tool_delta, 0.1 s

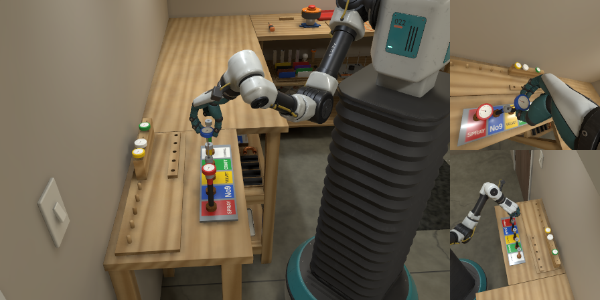R -63 546 878, -3 100 0, -86 -2 51, 34, tips 15 22 125, 24 70 125, 6 70 125, -10 41 60, -22 40 54. Base. Camera 784, -1 57 82, 100 3 0

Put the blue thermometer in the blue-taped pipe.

R499500519500500500485t500507499i500497499m500496499r500500500l500500500 B500500500
